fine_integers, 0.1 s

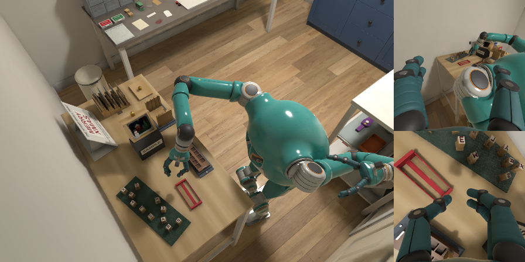R 545 -18 88, 40 26 -88, 85 -46 25, 28, tips 0 -23 145, 12 22 146, -12 22 147. L 0 302 311, 94 -32 -9, -32 -95 -2, 126, tips 0 75 145, 12 -74 147, -12 -74 147. Base. Camera 586 529 1245, -16 -53 -84, -94 33 -3
54451,-1841,8775,-25686,-16211,-7667,2773,0,-2311,14526,1152,2171,14613,-1152,2172,14691,-47,30184,31119,21459,-3666,19699,12610,0,7513,14545,1152,-7408,14653,-1151,-7408,14654,0,0,0

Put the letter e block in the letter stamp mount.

57594,2075,8257,-28717,-11365,-8543,2776,0,-2281,14530,1152,2115,14626,-1151,2236,14698,-28,30216,31076,21452,-3664,19692,12610,0,7516,14543,1152,-7410,14652,-1151,-7410,14652,12,-20,1
